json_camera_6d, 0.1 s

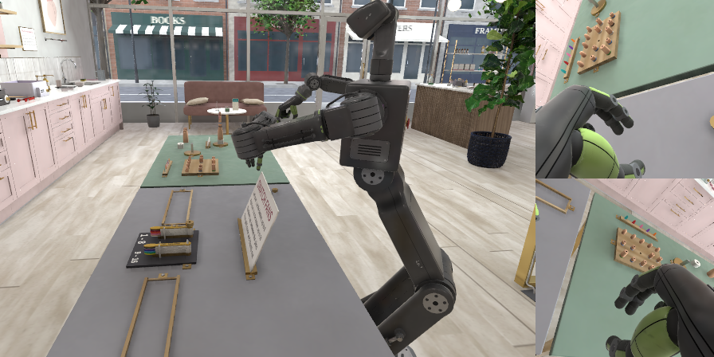R 84 -239 1636, -2 95 32, -98 -8 16, 33, tips 15 23 124, 24 70 126, 6 71 125, -10 40 66, -22 39 60. L -53 -53 1476, -2 95 32, 53 28 -80, 39, tips 15 -20 124, 23 -74 125, 6 -73 125, -10 -41 66, -21 -39 60. Base. Camera 561, 2 -95 -32
{"right": {"position": [0.084, -0.239, 1.636], "rotation": [-0.174, 0.315, -0.933, -0.984, -0.079, 0.157], "gripper": 0.033, "thumb": [0.015, 0.023, 0.124], "index": [0.024, 0.070, 0.126], "middle": [0.006, 0.071, 0.125], "ring": [-0.010, 0.040, 0.066], "little": [-0.022, 0.039, 0.060]}, "left": {"position": [-0.053, -0.053, 1.476], "rotation": [0.847, -0.154, 0.509, 0.531, 0.277, -0.800], "gripper": 0.039, "thumb": [0.015, -0.020, 0.124], "index": [0.023, -0.074, 0.125], "middle": [0.006, -0.073, 0.125], "ring": [-0.010, -0.041, 0.066], "little": [-0.021, -0.039, 0.060]}, "base": [0.000, 0.000, 0.000]}

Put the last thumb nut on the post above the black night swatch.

{"right": {"position": [0.084, -0.239, 1.635], "rotation": [-0.174, 0.317, -0.932, -0.984, -0.079, 0.157], "gripper": 0.033, "thumb": [0.014, 0.022, 0.124], "index": [0.024, 0.070, 0.126], "middle": [0.006, 0.070, 0.125], "ring": [-0.010, 0.040, 0.066], "little": [-0.021, 0.039, 0.060]}, "left": {"position": [-0.017, -0.031, 1.508], "rotation": [0.825, -0.168, 0.539, 0.564, 0.272, -0.779], "gripper": 0.039, "thumb": [0.015, -0.019, 0.124], "index": [0.024, -0.074, 0.125], "middle": [0.006, -0.074, 0.125], "ring": [-0.010, -0.041, 0.065], "little": [-0.021, -0.039, 0.060]}, "base": [0.000, 0.000, 0.000]}
